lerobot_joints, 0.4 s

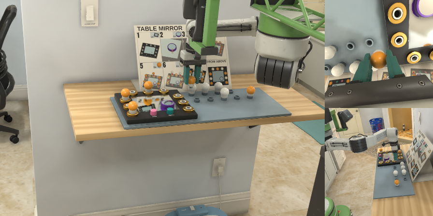R joints 41 95 -97 109 93 -82 68, 851 50 99, 0 0 -100, 0 100 0, 33. Torso joints 398. Base. Camera -710 668 730, 87 -28 -41, -28 -96 5
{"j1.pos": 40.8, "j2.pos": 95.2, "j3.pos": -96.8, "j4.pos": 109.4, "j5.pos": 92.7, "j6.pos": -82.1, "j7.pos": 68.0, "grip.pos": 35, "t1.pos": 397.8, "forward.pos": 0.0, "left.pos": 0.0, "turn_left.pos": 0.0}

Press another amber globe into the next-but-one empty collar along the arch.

{"j1.pos": 34.9, "j2.pos": 93.7, "j3.pos": -98.0, "j4.pos": 110.3, "j5.pos": 90.8, "j6.pos": -81.2, "j7.pos": 75.0, "grip.pos": 25, "t1.pos": 397.9, "forward.pos": 0.0, "left.pos": 0.1, "turn_left.pos": 0.0}
